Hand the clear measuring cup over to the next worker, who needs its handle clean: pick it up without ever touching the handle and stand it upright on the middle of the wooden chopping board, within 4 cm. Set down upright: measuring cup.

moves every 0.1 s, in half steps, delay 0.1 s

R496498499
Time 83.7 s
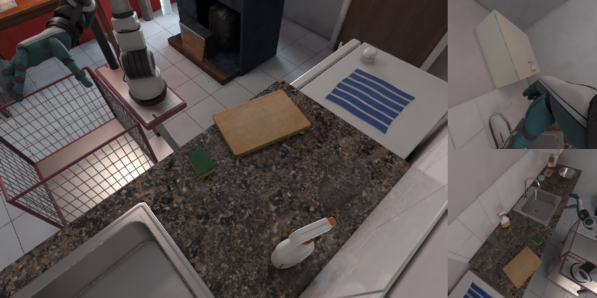C557 R412586345543540419429459442096t515488623i521606624m504606625r487607622e397567497

Rt500499499i500502499
Rt500492497i500509496m500505498r500503499
Rt498485492i500519489m500514492r500510495
Rt499481488i500521486m500516489r500513491
Rt499484487i500517486m500514488r500519485
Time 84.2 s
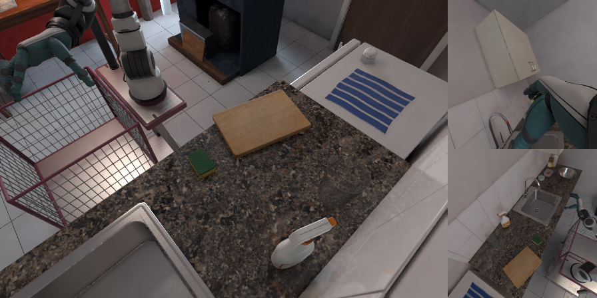C557 R412586345543540419429459442096t515480620i521613621m504612622r487611620e397567496

Ri500508491m500512490r500514489
Rt501496495i500504495r500509492
R496498501
hold
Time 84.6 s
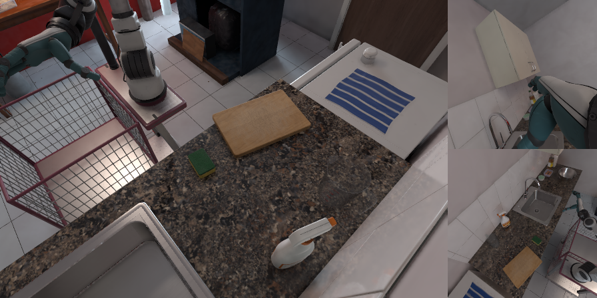C557 R412586345543540419429459442096t514464607i521629608m504629609r487629606e397567496

R506502500r500501500
R521506499
R537514499
R554520499502498500500
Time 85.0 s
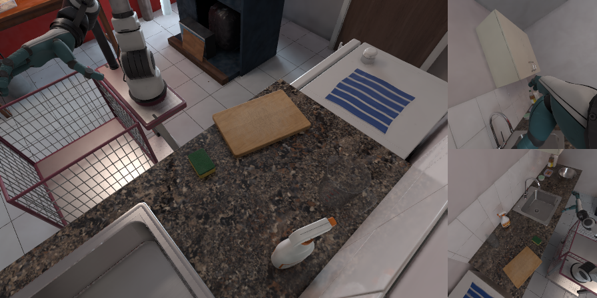C557 R416588345543540419429459442096t515464606i521630607m504631608r487631604e399567496

R570526500506496500500
R583530499508496500500
R591532499508494500500
R595532500510492501500
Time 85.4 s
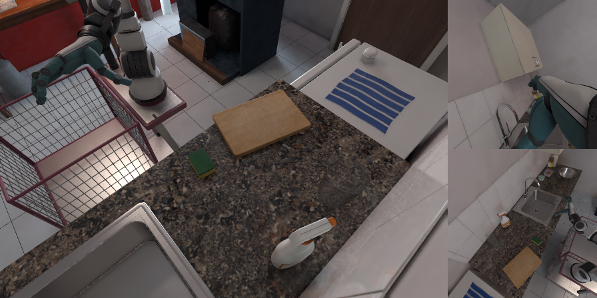C557 R430593345544543421430461439096t515464606i521630607m504631608r487631604e402566493

R595532500512492501500
R595534500512492501500
R598534498513490499500
R598534498515490500500
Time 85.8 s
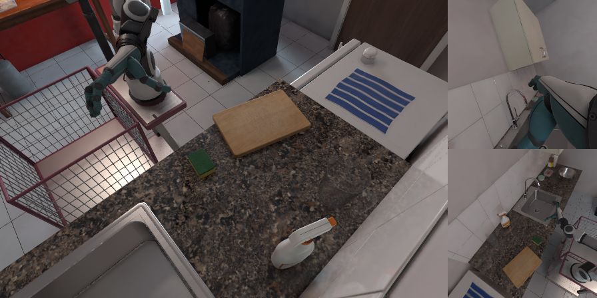C557 R455602345549551429435467432096t515464606i521630607m504631608r487631604e405564482

R597532500514492502500
R595532500512492501500
R596534498512490501500
R598534498513490499500
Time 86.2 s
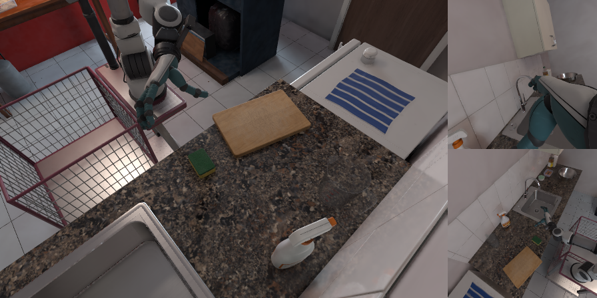C557 R474609345552557436439473426096t515464606i521630607m504631608r487631604e407564472

R595532500513492499500
R595532500512492501500
R596532498512492501500e533514422
R596532498513492499500
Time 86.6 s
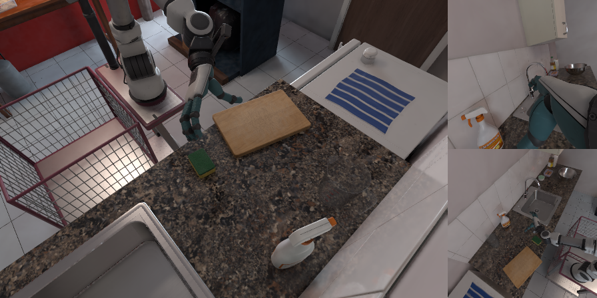C557 R497618345555563446444480420096t515464606i521630607m504631608r487631604e413565457

R596532498513492499500
R597532500510490501500
R594532497510490501500
R598534498513492499500
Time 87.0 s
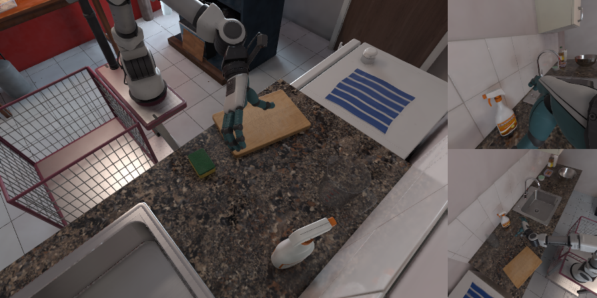C557 R519626345558568455449487415096t515464606i521630607m504631608r487631604e422570440

R593534499513492499500e555542430
R593534499510492501500
R592536495510492501500
R592538497509492498500
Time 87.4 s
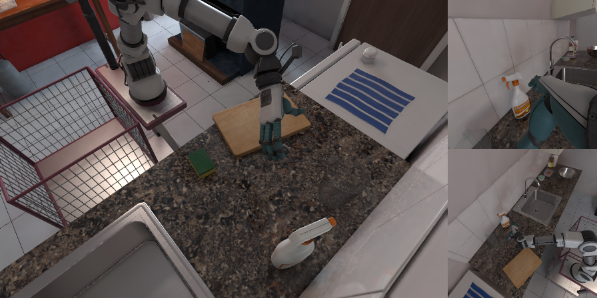C557 R541635345559572465454495411096t515464606i521630607m504631608r487631604e435579425

R584538495506496500500
R574536494504498499500
R562534491
R550530490
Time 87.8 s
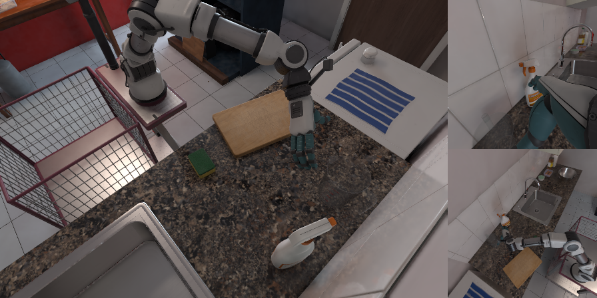C557 R560644345560575472457500410096t515464606i521630607m504631608r487631604e450591417

R535526492
R523522491
R512514493
R503504497
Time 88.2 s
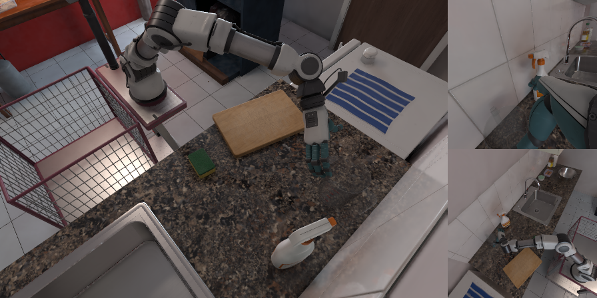C557 R570651343561574472458500409096t515464606i521630607m504631608r487631604e458599414

hold
R496496501
hold
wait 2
R494494500
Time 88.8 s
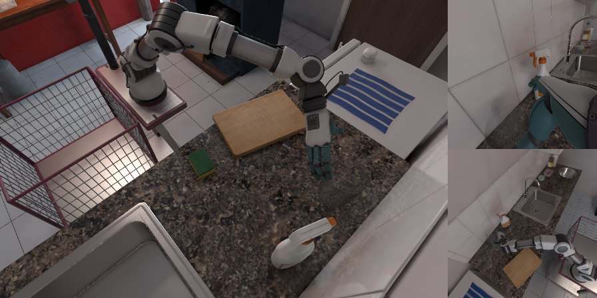C557 R570652342561574472458500409096t515464606i521630607m504631608r487631604e459599413

R494492500
hold
hold
R503508497
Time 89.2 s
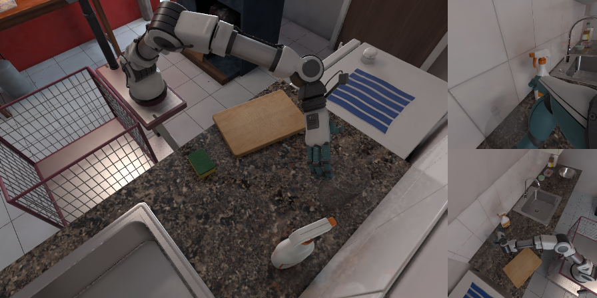C557 R570651342561574472458500409096t515464606i521630607m504631608r487631604e459599413

R509522490
R518534486
R524538486
R527540484
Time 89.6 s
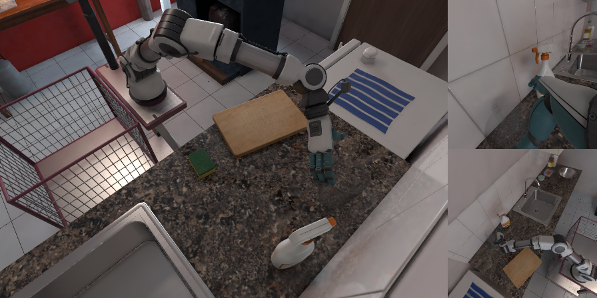C557 R573657340561574472458500409096t515464606i521630607m504631608r487631604e462603412

R525536484
R524530488
R521524491
R515516491
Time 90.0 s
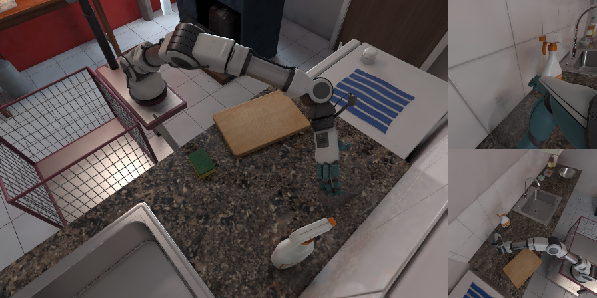C557 R580667336561574472457500409096t515464606i521630607m504631608r487631604e470613409

R507510496
R502502499
hold
hold
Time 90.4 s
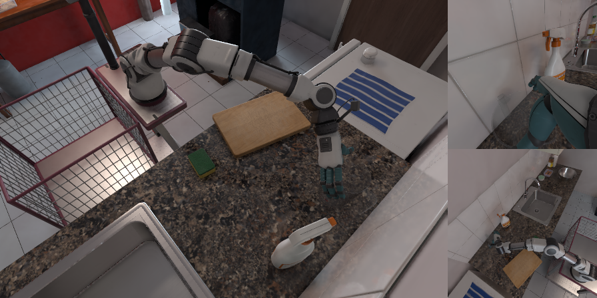C557 R582668336561574472458500409096t515464606i521630607m504631608r487631604e471616409

hold
Rt500504505i500495505m500495505r500494505
hold
Rt500504504i500494504m500494504r500495504
Rt500504503i500493505m500494505r500495504
Rm500495504r500495504
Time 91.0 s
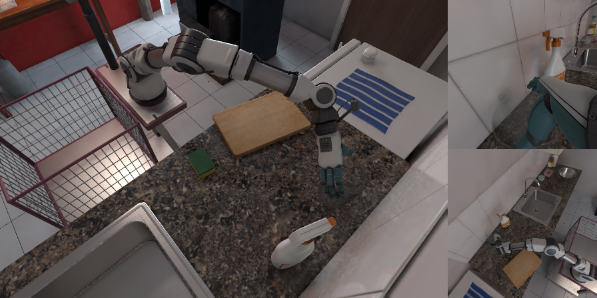C557 R582668336561574472458500409096t515468611i521625612m504625613r487625609e471616409

Rt500503502i500496504m500495504r500495504
Rt500503502i500495504m500494504r500495504
Rt500503502i500494504m500494504r500495504
Rt500503501i500493504m500494503r500494504
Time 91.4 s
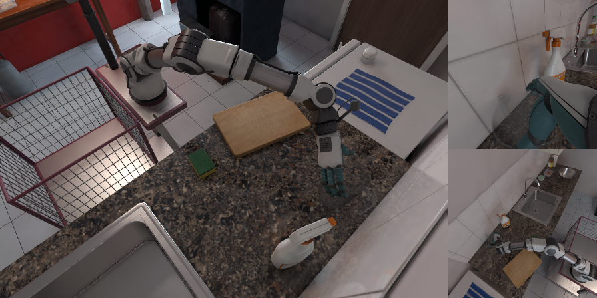C557 R582668336561574472458500409096t515472614i521618617m504618618r487619614e471616409

Rt500503502i500498501m500494503r500494504
Rt500504502m500495503r500494503
Rt500504503i500501499m500496503r500494503
Rt500505503m500495503r500494502
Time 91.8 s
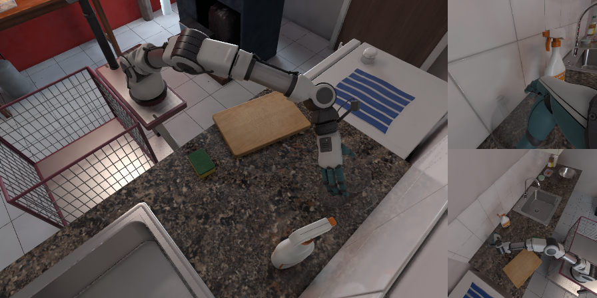C557 R582668336561574472458500409096t515478617i521614619m504611623r488611620e471616409

Rt500501501i500499501m500499500r500497501
Rt500510503i500494503m500497500
Rt500520505i500488504m500493500
Rt500526505i499484504m500489501
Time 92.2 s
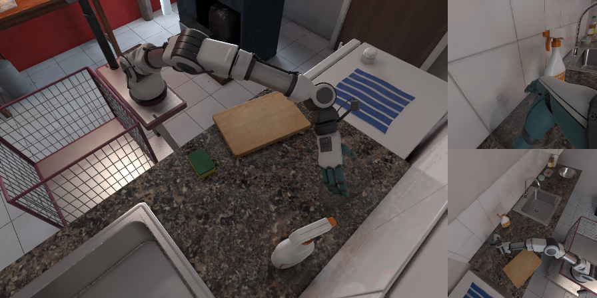C557 R582668336561574472458500409096t515482620i521613620m504611624r488607621e471616409

Rm500487502r500497501
Rt499520504i499483505r500495501
Rt498519504m500486502
hold
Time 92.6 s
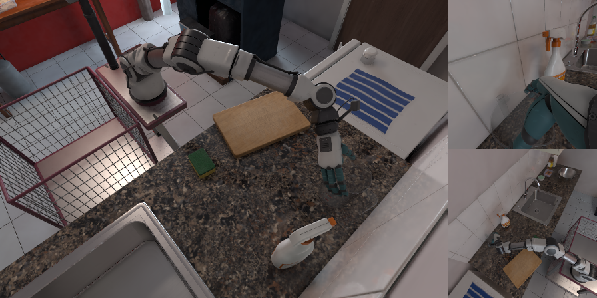C557 R582668336561574472458500409096t517484621i521613620m504611623r487606621e471616409

Rt497520504m501486502r501498501
hold
hold
R496492499t497520504r500495502
R496486499
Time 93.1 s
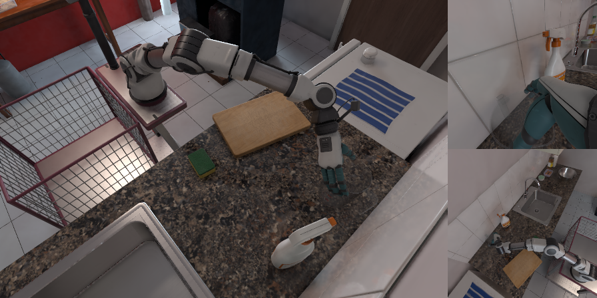C557 R582668335561574472458500409096t516484621i521613620m504611623r488607622e471616409

R498474501r501494502
R498464501
R496458501
R496454501t497520503
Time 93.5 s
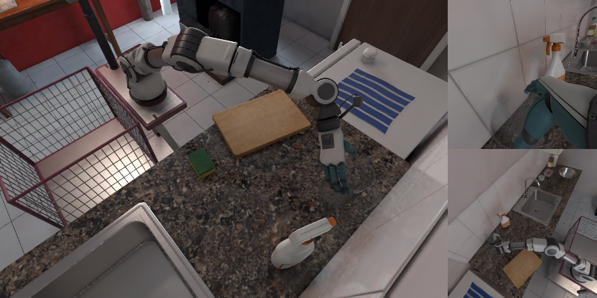C557 R582662336561574472458500409096t515484621i521612620m504611623r488607622e471614410

R496458501
R496466501
R496476499t497518503i499482505m501485502
hold
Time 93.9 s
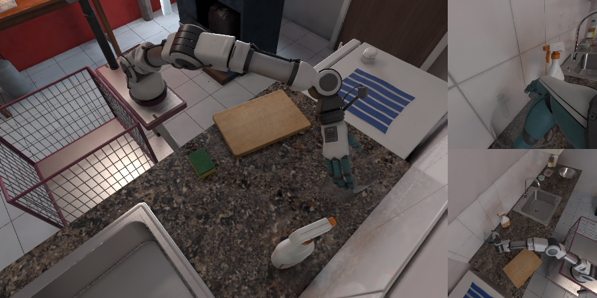C557 R582655335561574472458500409096t515485621i521613620m504612623r488607622e471613411

R498494501
hold
Rt496517503
R492496506
R483496518
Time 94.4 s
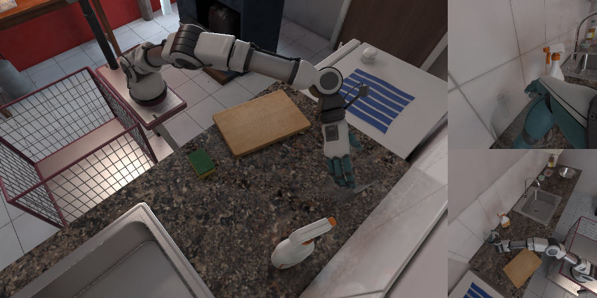C557 R582655336561574472458500409096t515484621i521613620m504611623r488607622e471613411

R474494530500498500500
R469492541500496500500e466458506
R462492552500494500500e458452510
R453494562500492500500
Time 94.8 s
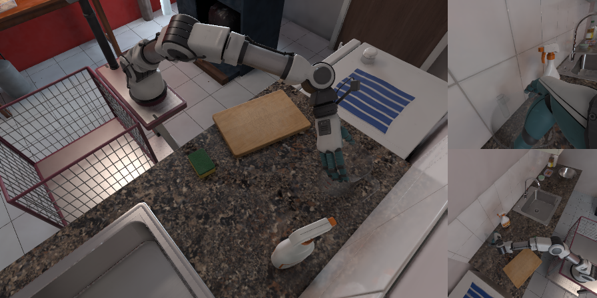C557 R577655342561574472459500409096t515484621i521613620m504611623r488607622e465605412

R447494571500490500500t497516503i499481505
R443494576500490500500
R445494577502490500500
R443494578501488502500
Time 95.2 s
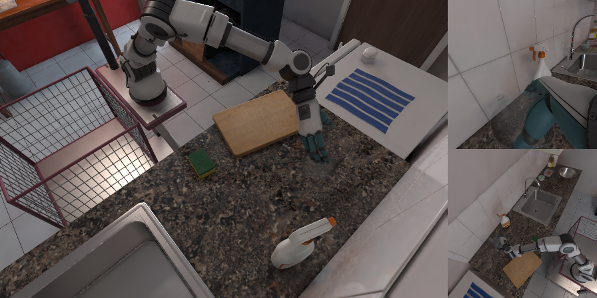C557 R565655359563574477466500406096t514484621i521612620m504611623r488607622e450588421

R442494580500488502500e446450540
R443494578500488500500
R443496578502488500500
R443494578501488502500t498516503
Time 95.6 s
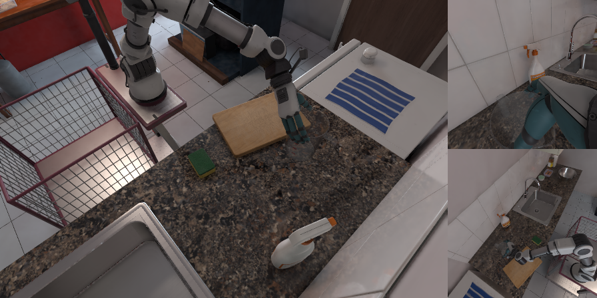C557 R555655375565574482474500404096t514484621i521612620m504611623r488607622e441579429

R443494576500488502500
R443494578500488500500
R446494575502490500500
R446494573502492500500
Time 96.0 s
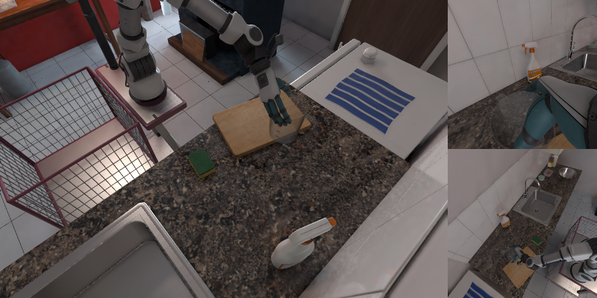C557 R543654392566574488483499402096t514484621i521612620m504611623r488607622e430571442

R450496568500494500500
R455500561500496500500
R462508550
R469516541
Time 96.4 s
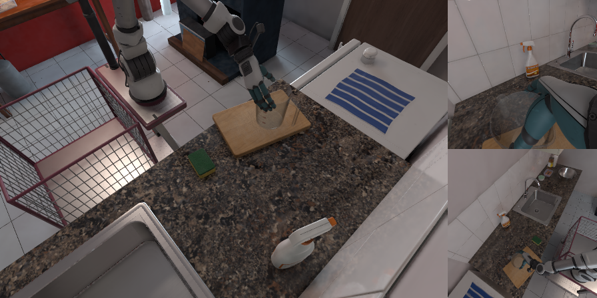C557 R532655407567574491487500401096t514484621i521612620m504611623r488607622e421566456

R478522529t499515503i499481505m500484502r500494501
R488524515
R492522506e510504478
R495516503e510504478
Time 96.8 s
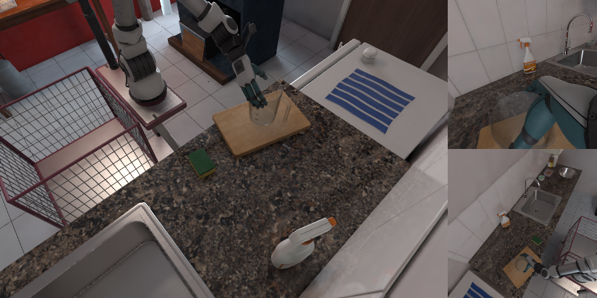C557 R528660414567574491487500401096t515483620i521612620m504610624r487606622e420565459

R496508499
hold
hold
Rt498512503i500486505m501489502r501496501
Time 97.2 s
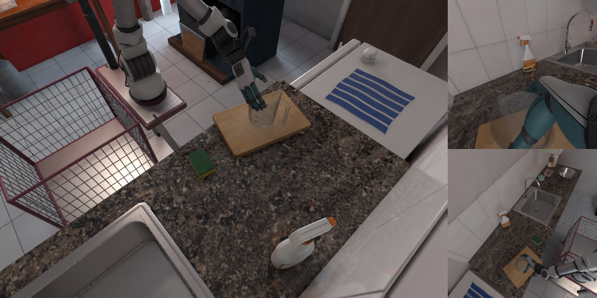C557 R528663414566574492488500401096t516483620i521612620m504610624r487606622e421566456

Rt499504501i500495502m500496501r500499500
Rt500499499i500501499m500501499r500501500
R496498501t500497498i500503498m500503498r500503498
Rt500495498i500505497m500505497r500505497
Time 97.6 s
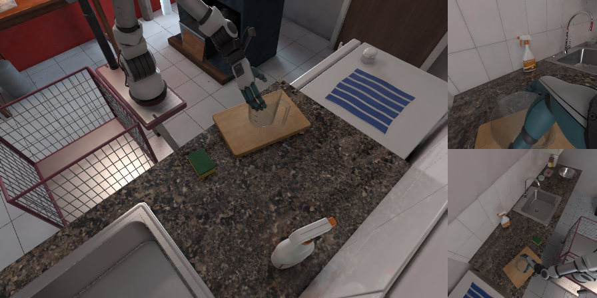C557 R528663414566574492488500401096t516482620i521613620m504612623r487607622e421566456

Rt502487492i500516488m500514489r500522484
R498496500t499484488m500516487r500519487
Ri500509492
Rm500506495r500506495
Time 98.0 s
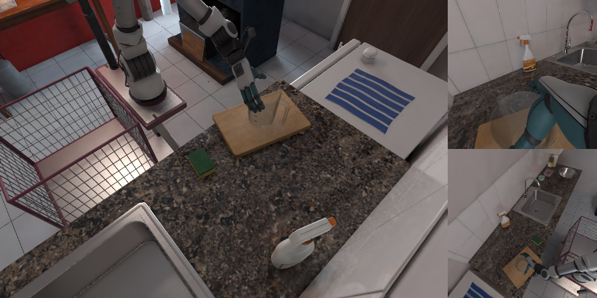C557 R528663414566574492488500401096t516466610i521629608m504627611r487627608e422566456

hold
R496494501
R487488501
R479478503
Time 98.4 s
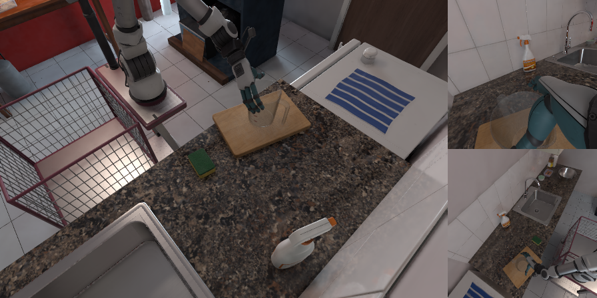C557 R528663414566574492488500401096t515463607i521629607m504631608r487631604e421566456

R470464505
R462454505
R455442505
R453434506
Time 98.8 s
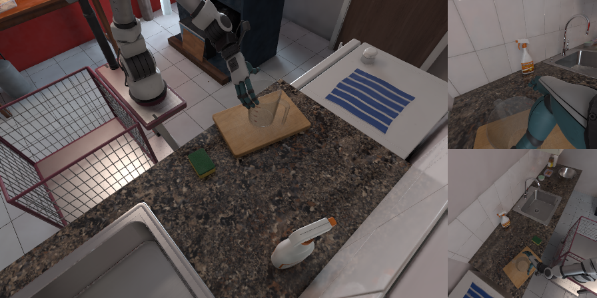C557 R522656415567574492488500401096t515463607i521630607m504631608r487631604e414564466

R455434505
R462438505
R468446504
R470452503
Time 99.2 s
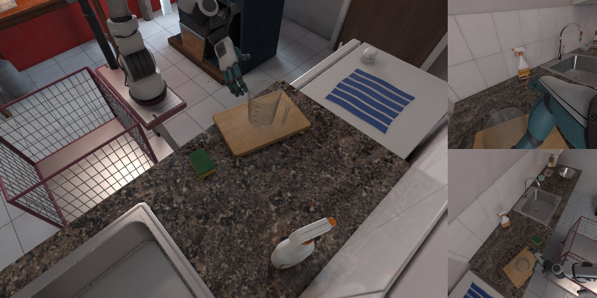C557 R512641416567574492488500401096t515463607i521630607m504631608r487631604e400565486

R475462502
R481470503
R489482501
R494492500
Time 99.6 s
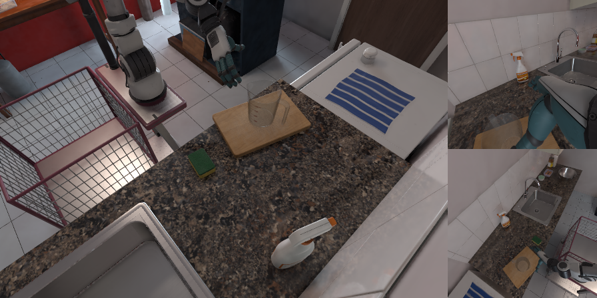C557 R508634417567574492488500401096t515463607i521630607m504631608r487631604e394565489

hold
hold
hold
hold
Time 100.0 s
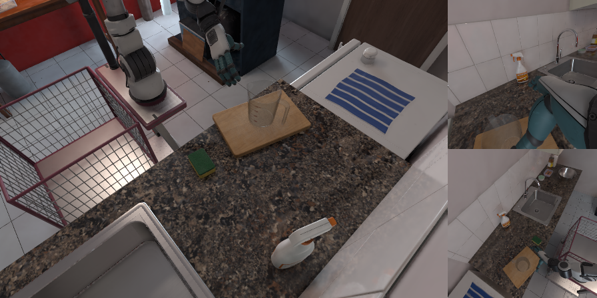C557 R508634417566574492488500401096t515463607i521630607m504631608r487631604e394565489

hold
hold
hold
hold
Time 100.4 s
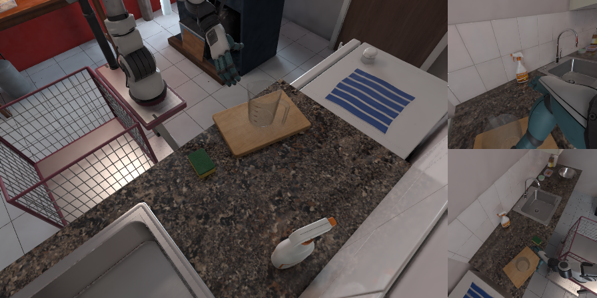C557 R508634417566574492488500401096t515463607i521630607m504631608r487631604e394565489

done
